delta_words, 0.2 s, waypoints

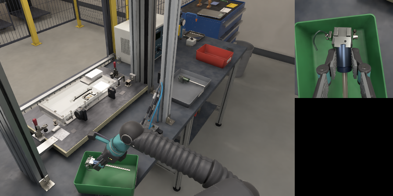R -171 752 546, -56 82 10, 16 -1 99, 22. Camera 1687, 1 62 78, 100 -1 0

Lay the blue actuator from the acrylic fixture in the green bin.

R down 25 near 1 tipaway 0 close 22
